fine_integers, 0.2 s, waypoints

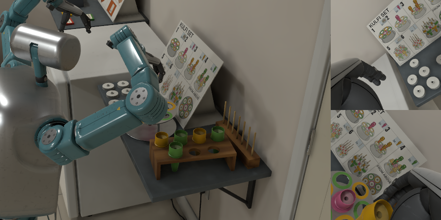R 508 -85 232, 0 0 -100, 99 13 0, 36, tips 15 21 124, 22 71 125, 4 72 125. L 394 338 274, 0 0 -100, -100 0 0, 96, tips 15 12 123, 21 -106 124, 4 -106 125. Base. Camera -169 -1404 1055, 42 74 -53, 88 -48 3
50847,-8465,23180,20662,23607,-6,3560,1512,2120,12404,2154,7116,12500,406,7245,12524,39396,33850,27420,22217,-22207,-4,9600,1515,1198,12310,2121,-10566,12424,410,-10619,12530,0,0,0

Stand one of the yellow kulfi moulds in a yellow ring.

50415,-7613,22780,20522,23746,-57,2113,1630,4105,11917,2085,5933,12202,433,6444,12311,39390,33813,27426,22215,-22209,2,9600,1515,1198,12310,2121,-10566,12424,410,-10619,12530,9,-2,-1
